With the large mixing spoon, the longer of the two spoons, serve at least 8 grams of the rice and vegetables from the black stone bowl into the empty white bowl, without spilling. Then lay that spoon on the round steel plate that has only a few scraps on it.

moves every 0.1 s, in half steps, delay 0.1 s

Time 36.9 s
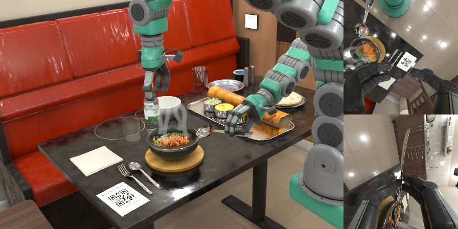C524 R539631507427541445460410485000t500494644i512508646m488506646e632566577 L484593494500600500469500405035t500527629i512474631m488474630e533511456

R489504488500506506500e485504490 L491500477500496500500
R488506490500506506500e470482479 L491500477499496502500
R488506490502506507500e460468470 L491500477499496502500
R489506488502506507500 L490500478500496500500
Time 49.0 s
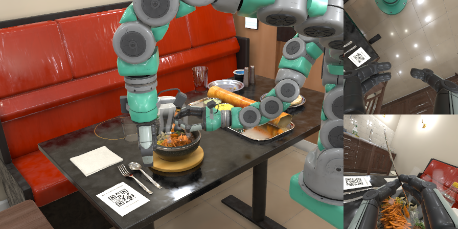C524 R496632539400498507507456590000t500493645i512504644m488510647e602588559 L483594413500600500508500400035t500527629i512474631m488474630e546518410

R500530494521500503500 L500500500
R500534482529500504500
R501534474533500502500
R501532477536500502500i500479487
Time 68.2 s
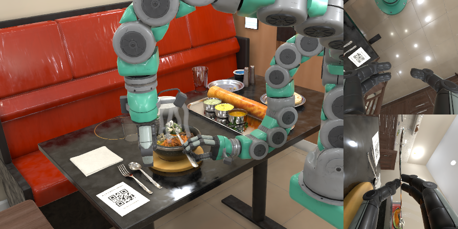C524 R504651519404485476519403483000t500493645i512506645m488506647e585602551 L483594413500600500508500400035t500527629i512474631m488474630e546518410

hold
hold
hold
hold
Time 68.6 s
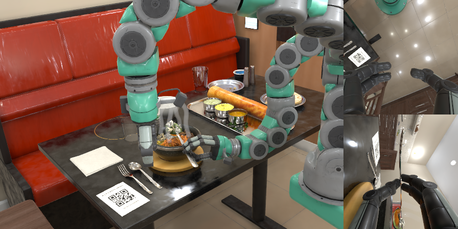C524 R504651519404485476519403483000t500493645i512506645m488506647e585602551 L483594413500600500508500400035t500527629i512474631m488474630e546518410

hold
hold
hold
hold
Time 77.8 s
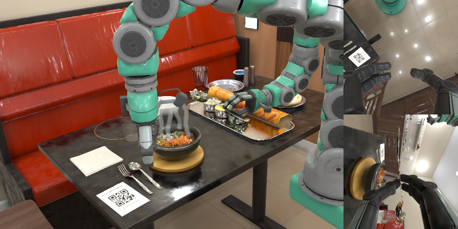C524 R541631555412502453508402482000t500492645i512505644m488507647e619569588 L483594413500600500508500400035t500527629i512474631m488474630e546518410

R449502580502514501500
R448502582500514500500
R449502583500516500500
R449504580499516502500
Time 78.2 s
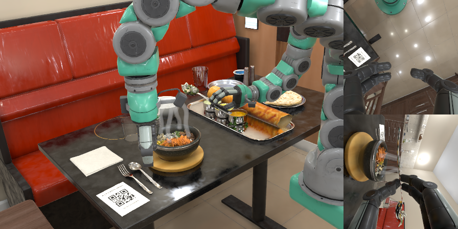C524 R530632573408501462506402482000t500492645i512505644m488507647e618572594 L483594413500600500508500400035t500527629i512474631m488474630e546518410

R448502582500514503500
R446504580500514500500
R440506569498518499500
R433512553496518499500
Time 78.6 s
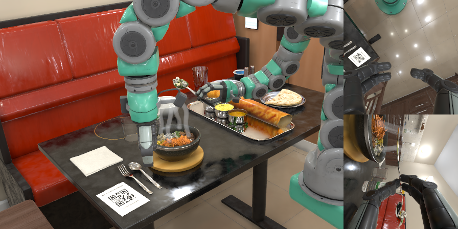C524 R517632593404500471505402482000t500492645i512505644m488507647e612579600 L483594413500600500508500400035t500527629i512474631m488474630e546518410

R425514541494518500500
R420518534493518499500m500487494
R421518533494518498500
R428516528494518498500
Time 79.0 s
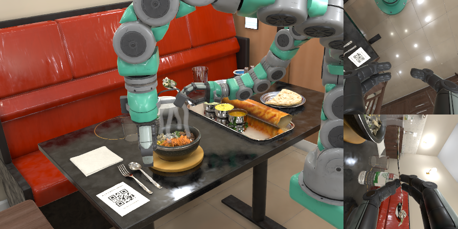C524 R500636602402500482503401486000t500492645i512505644m488507647e602586598 L483594413500600500508500400035t500527629i512474631m488474630e546518410

R443512522496514499500
R464508514497510500500
R482506506
hold
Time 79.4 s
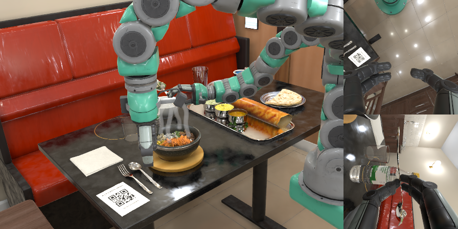C524 R490638607401500490501401489000t500492645i512505644m488507647e596590595 L483594413500600500508500400035t500527629i512474631m488474630e546518410

R498500499500502500500
R498500499500502500500
Ri500474482m500487493
hold
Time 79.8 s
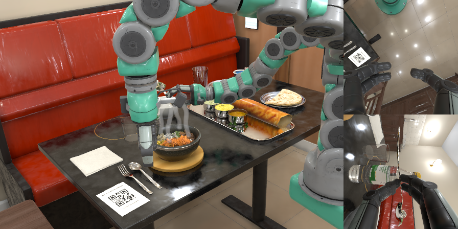C524 R489638607400500491501401489000t500492645i512505644m488507647e595590594 L483594413500600500508500400035t500527629i512474631m488474630e546518410

hold
hold
hold
hold
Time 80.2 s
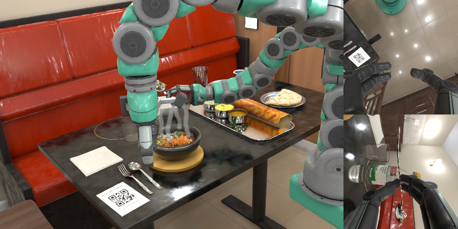C524 R489638607400500491501401489000t500492645i512505644m488506647e595590594 L483594413500600500508500400035t500527629i512474631m488474630e546518410

hold
hold
hold
hold
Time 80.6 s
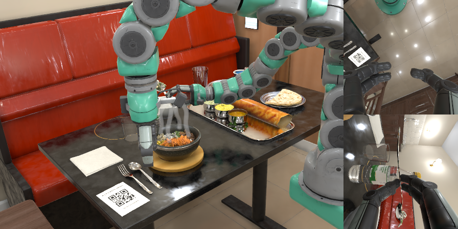C524 R489638607400500491501401489000t500492645i512505644m488506647e595590594 L483594413500600500508500400035t500527629i512474631m488474630e546518410

hold
hold
hold
Ri500474483
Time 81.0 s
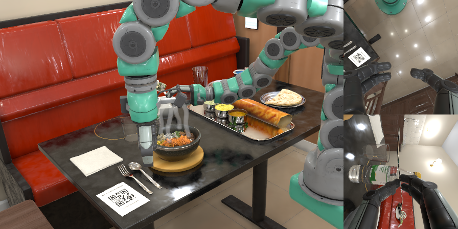C524 R489638607400500491501401489000t500492645i512505644m488507647e595590594 L483594413500600500508500400035t500527629i512474631m488474630e546518410

hold
hold
hold
hold
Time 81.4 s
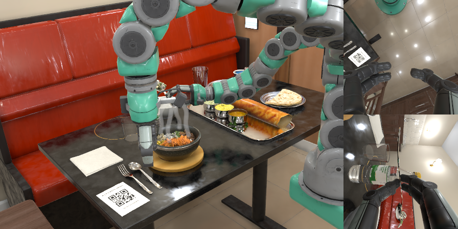C524 R489638607400500491501401489000t500492645i512505644m488506647e595590594 L483594413500600500508500400035t500527629i512474631m488474630e546518410

hold
hold
hold
hold
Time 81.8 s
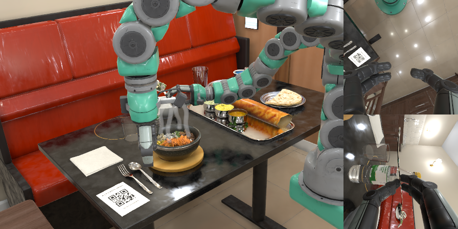C524 R489638607400500491501401489000t500492645i512505644m488506647e595590594 L483594413500600500508500400035t500527629i512474631m488474630e546518410

hold
hold
hold
Rt500522488i500475484
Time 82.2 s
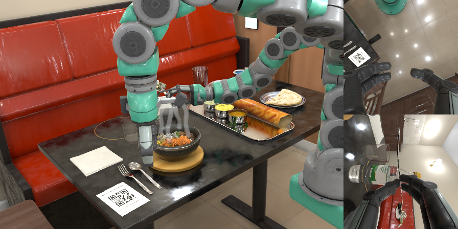C524 R489638607400500491501401489000t500492645i512505644m488506647e595590594 L483594413500600500508500400035t500527629i512474631m488474630e546518410

hold
hold
hold
hold
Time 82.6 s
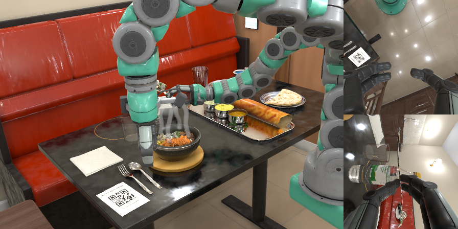C524 R489638607400500491501401489000t500492645i512505644m488506647e595590594 L483594413500600500508500400035t500527629i512474631m488474630e546518410

hold
hold
hold
hold
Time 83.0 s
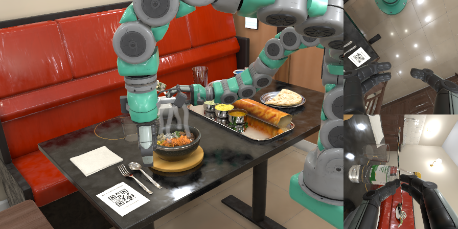C524 R489638607400500491501401489000t500492645i512505644m488506647e595590594 L483594413500600500508500400035t500527629i512474631m488474630e546518410

hold
hold
hold
hold
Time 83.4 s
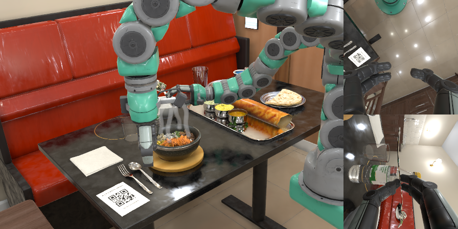C524 R489638607400500491501401489000t500492645i512505644m488506647e595590594 L483594413500600500508500400035t500527629i512474631m488474630e546518410

hold
hold
hold
hold
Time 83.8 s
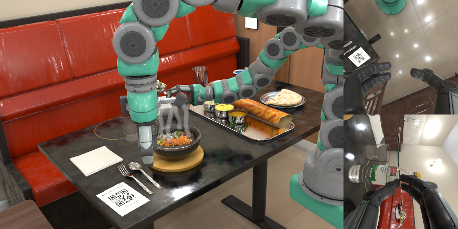C524 R489638607400500491501401489000t500492645i512505644m488506647e595590594 L483594413500600500508500400035t500527629i512474631m488474630e546518410

hold
hold
hold
hold
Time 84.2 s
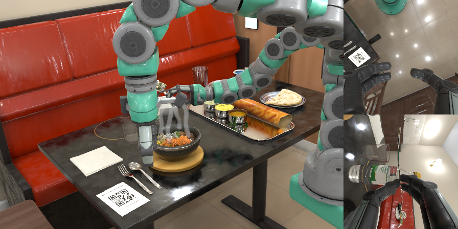C524 R489638607400500491501401489000t500492645i512505644m488506647e595590594 L483594413500600500508500400035t500527629i512474631m488474630e546518410

hold
hold
hold
hold
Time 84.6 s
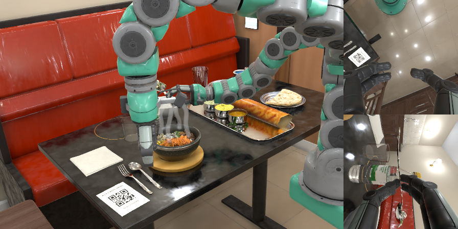C524 R489638607400500491501401489000t500492645i512505644m488506647e595590594 L483594413500600500508500400035t500527629i512474631m488474630e546518410

hold
Ri500476485m500486493
hold
hold
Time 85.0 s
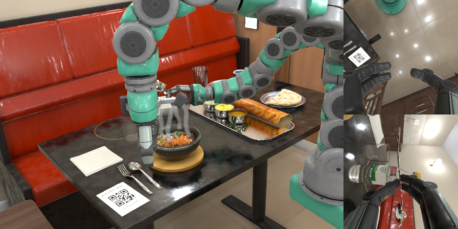C524 R489638607400500491501401489000t500492645i512505644m488506647e595590594 L483594413500600500508500400035t500527629i512474631m488474630e546518410

hold
hold
hold
hold
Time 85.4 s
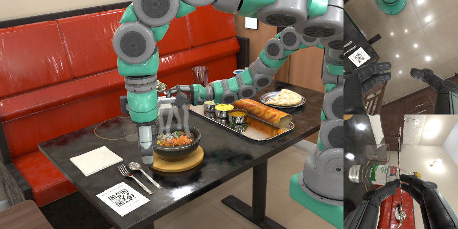C524 R489638607400500491501401489000t500492645i512505644m488506647e595590594 L483594413500600500508500400035t500527629i512474631m488474630e546518410

hold
hold
hold
hold
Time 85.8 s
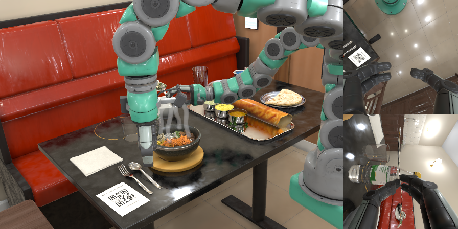C524 R489638607400500491501401489000t500492645i512505644m488506647e595590594 L483594413500600500508500400035t500527629i512474631m488474630e546518410

hold
hold
hold
hold
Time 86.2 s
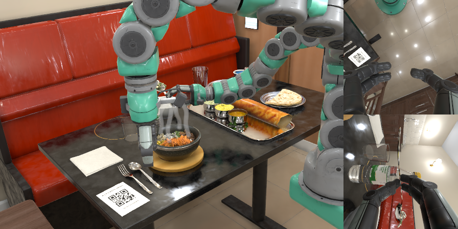C524 R489638607400500491501401489000t500492645i512505644m488506647e595590594 L483594413500600500508500400035t500527629i512474631m488474630e546518410

hold
hold
hold
R500498500496502499500
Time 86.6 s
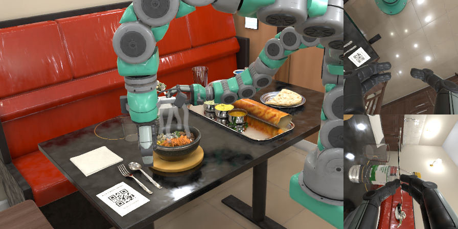C524 R489638607400500491501401489000t500492645i512505644m488506647e595590594 L483594413500600500508500400035t500527629i512474631m488474630e546518410

R500494500491504498500
R499490502483504496500
R497488503476506495500
R497486503471508494500
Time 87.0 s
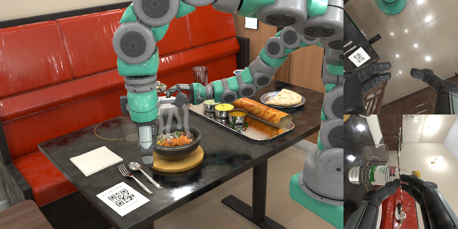C524 R489637607400502493499400497000t500492645i512505644m488506647e595588593 L483594413500600500508500400035t500527629i512474631m488474630e546518410

R496484505468510494500
R493482508467510492500
R494482510467508492500
R495484515467508492500
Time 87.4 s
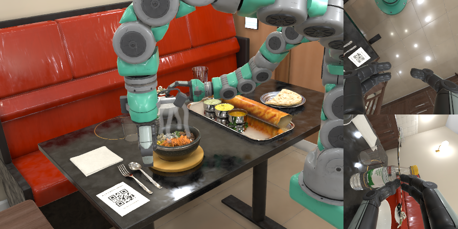C524 R488633609400507499493403524000t500492645i512505644m488506647e595581590 L483594413500600500508500400035t500527629i512474631m488474630e546518410

R494484516467510492500
R494486519467510492500
R494490522467510492500
R493488523467512495500
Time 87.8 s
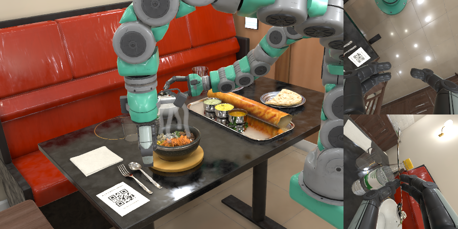C524 R487631612401512503491412546000t500492645i512505644m488506647e595577589 L483594413500600500508500400035t500527629i512474631m488474630e546518410

R492486525467514498500i500477486
R492484525470516504500
R490480523472518508500
R490480523474520509500
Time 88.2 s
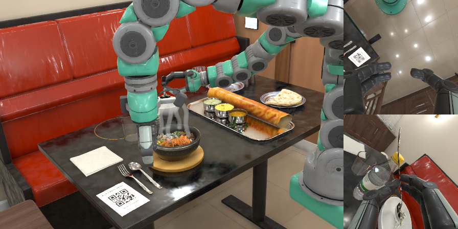C524 R485628618402515509495426567000t500492645i512505644m488506647e595575588 L483594413500600500508500400035t500527629i512474631m488474630e546518410

R492482528474522509500
R493484526474522509500
R495486527474522509500
R496488529474522509500
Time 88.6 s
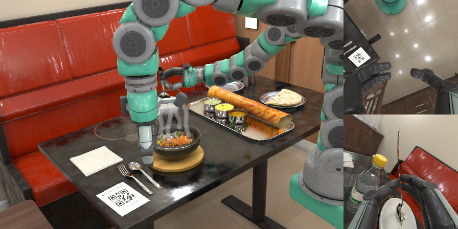C524 R483624624403511523513444582000t500492645i512505644m488507647e593575585 L483594413500600500508500400035t500527629i512474631m488474630e546518410

R496488529472522510500
R499490528472522510500
R499492528474522509500
R502494531474522509500
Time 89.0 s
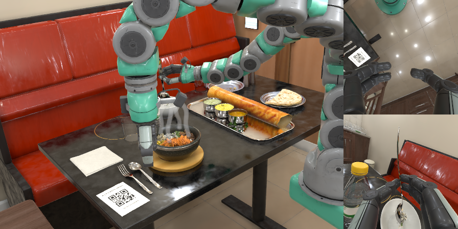C524 R483621631407511535530464588000t500492645i512505644m488507647e591575582 L483594413500600500508500400035t500527629i512474631m488474630e546518410

R502494531472522510500
R504494532472522510500
R505496531474522509500
R506502529472522508500
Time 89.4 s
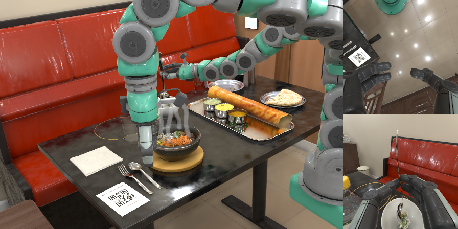C524 R483620638413513547545486588000t500492645i512505644m488507647e589575579 L483594413500600500508500400035t500527629i512474631m488474630e546518410

R508502531472522508500
R508502531474522509500t500522487i500478487m500484492
R511504530472522510500e491514479
R516506530473516513500e500508497
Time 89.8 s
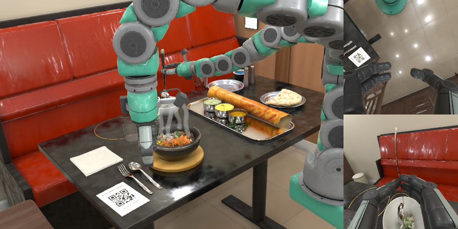C524 R485621645420518557559507581000t500492645i512505644m488507647e587576576 L483594413500600500508500400035t500527629i512474631m488474630e546518410

R524506537471510518500e512498523
R525506538472506520500
R527510536472502520500 L500500500
R530514536472500520500
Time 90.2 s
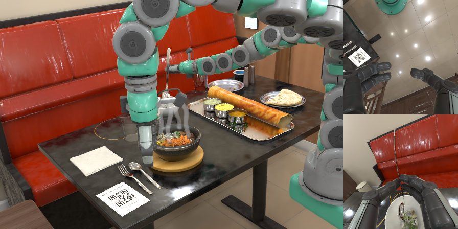C524 R490622653421520558561532572000t500493645i512505644m488508647e590575583 L483594413500600500508500400035t500527629i512474631m488474630e546518410

R529520533472498523500
R529522533472498523500
R526520534472498523500
R523520528474498520500
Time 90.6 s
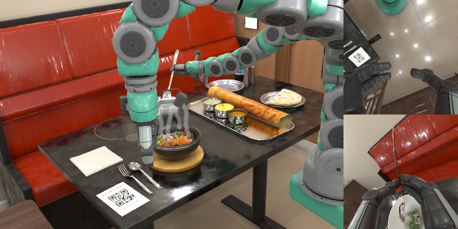C524 R496626660418519554554556563000t500493645i512505644m488508647e595578593 L483594413500600500508500400035t500527629i512474631m488474630e546518410

R520520523477498517500
R515514516483500514500
R508510509489500509500
R503508505493498505500
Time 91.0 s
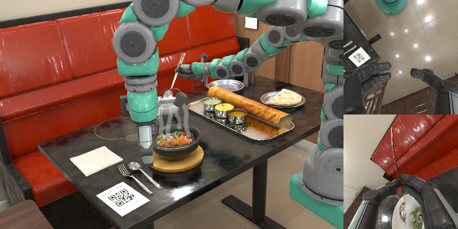C524 R499630665416517551547570554000t500493645i512504644m488508647e597580597 L483594413500600500508500400035t500527629i512474631m488474630e546518410

hold
Ri500479488m500482491
R503500500
hold
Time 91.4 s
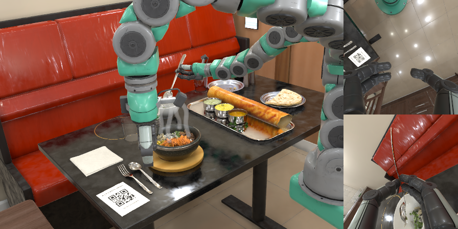C524 R500630665415517550545573552000t500493645i512504644m488508647e598581598 L483594413500600500508500400035t500527629i512474631m488474630e546518410

hold
hold
hold
hold
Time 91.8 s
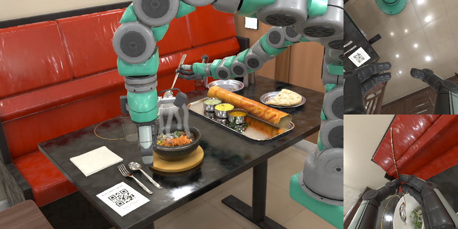C524 R500630665415517550545573552000t500493645i512504644m488508647e598581598 L483594413500600500508500400035t500527629i512474631m488474630e546518410

hold
hold
hold
hold
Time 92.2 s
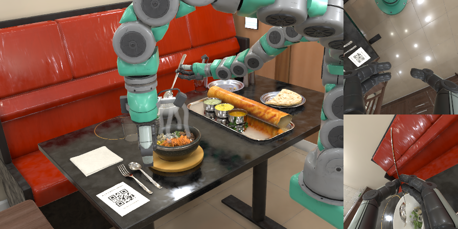C524 R500630665415517550545573552000t500493645i512504644m488508647e598581598 L483594413500600500508500400035t500527629i512474631m488474630e546518410

hold
hold
hold
hold
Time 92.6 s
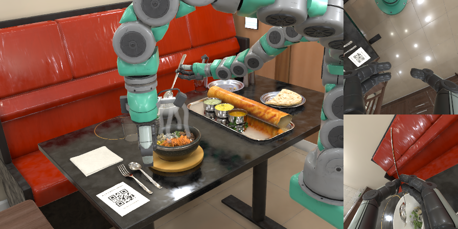C524 R500630665415517550545573552000t500493645i512504644m488508647e598581598 L483594413500600500508500400035t500527629i512474631m488474630e546518410

hold
hold
hold
hold
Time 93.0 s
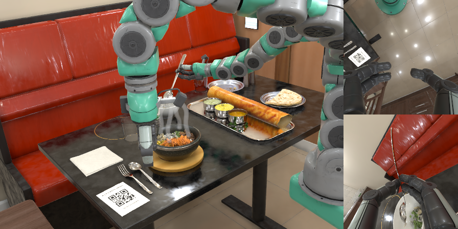C524 R500630665415517550545573552000t500493645i512504644m488508647e598581598 L483594413500600500508500400035t500527629i512474631m488474630e546518410

hold
hold
hold
hold
